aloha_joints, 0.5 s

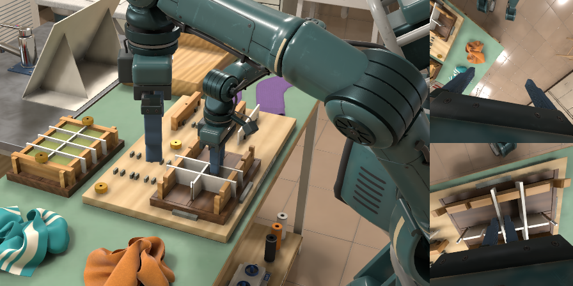R joints 82 80 -90 125 -96 85 -110, 348 -337 85, 1 -1 -100, 42 91 0, 15. L joints 146 13 -127 64 -35 101 -143, 469 117 447, 0 0 -100, 0 100 0, 110. Torso joints 359. Base. Camera 438 844 867, -6 -85 -52, -100 5 3
[2.547, 0.234, -2.211, 1.111, -0.612, 1.767, -2.488, 1.00, 1.429, 1.405, -1.566, 2.181, -1.678, 1.475, -1.923, 0.14, 0.359, 0.000, 0.000, 0.000]

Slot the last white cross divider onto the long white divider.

[2.547, 0.234, -2.211, 1.112, -0.612, 1.767, -2.488, 1.00, 1.489, 1.541, -1.480, 2.185, -1.580, 1.581, -1.815, 0.17, 0.359, 0.000, 0.000, 0.000]
